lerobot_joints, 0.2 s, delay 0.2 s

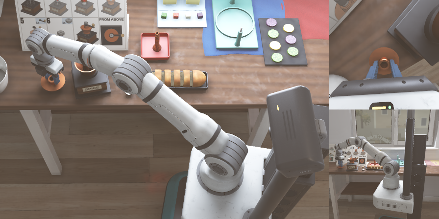R joints 20 54 54 0 73 -88, 726 -245 49, 0 0 -100, -93 37 0, 33. Torso joints 355. Base. Camera 185 652 1533, 6 -49 -87, -99 -16 2
{"j1.pos": 20.2, "j2.pos": 54.1, "j3.pos": 53.5, "j4.pos": 0.0, "j5.pos": 72.6, "j6.pos": -88.4, "grip.pos": 30, "t1.pos": 355.0, "forward.pos": 0.0, "left.pos": 0.0, "turn_left.pos": 0.0}

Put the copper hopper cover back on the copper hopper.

{"j1.pos": 20.2, "j2.pos": 53.6, "j3.pos": 52.8, "j4.pos": 0.0, "j5.pos": 73.9, "j6.pos": -88.4, "grip.pos": 0, "t1.pos": 355.0, "forward.pos": 0.0, "left.pos": 0.0, "turn_left.pos": 0.0}
